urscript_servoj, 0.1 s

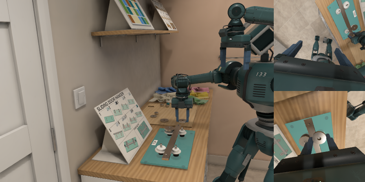R joints 77 44 -73 111 -96 100 17, 425 -170 107, 0 1 -100, -75 66 1, 44. L joints 156 26 -123 83 -35 101 -134, 389 148 434, 0 0 -100, 0 -100 0, 110. Torso joints 383. Base. Camera 1125 869 570, -38 -90 -23, -92 40 -5
servoj([1.3474, 0.7692, -1.2764, 1.9352, -1.6684, 1.7472, 0.2901]) # right
rq_move(152) # right
servoj([2.7212, 0.4451, -2.1523, 1.4538, -0.6051, 1.7711, -2.3467]) # left
rq_move(0) # left
set_torso([0.383])
set_base([0.000, 0.000, 0.0000])

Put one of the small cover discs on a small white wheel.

servoj([1.3457, 0.7587, -1.2769, 1.9268, -1.6746, 1.7428, 0.2904]) # right
rq_move(173) # right
servoj([2.7208, 0.4472, -2.1528, 1.4603, -0.6056, 1.7664, -2.3447]) # left
set_torso([0.385])
set_base([0.000, 0.000, 0.0002])
